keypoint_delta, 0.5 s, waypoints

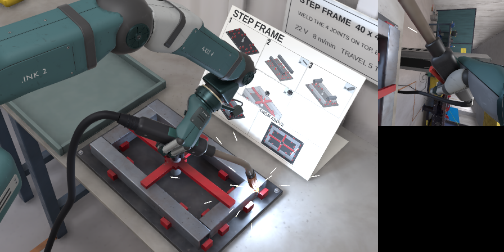R -56 819 690, -75 66 4, -16 -13 -98, 0, tips 18 26 128, 20 36 101, 5 40 100. Base. Camera 1886, 1 73 68, 100 -1 0

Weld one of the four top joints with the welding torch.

R497498502499499499500499499t499514498i500494494m501491488 B500500500
